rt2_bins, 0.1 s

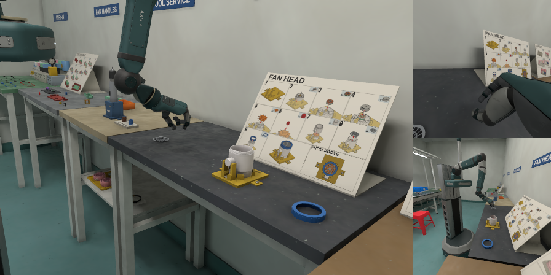R 504 142 88, 25 46 -85, 95 -31 11, 9, tips 15 30 123, 16 64 124, 6 44 74. Base. Camera 321 -860 343, 26 93 -27, 97 -26 4

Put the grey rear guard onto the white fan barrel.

0 122 143 122 141 128 128 217 128 128 128 128 128 128 128 128 128 128 128 128
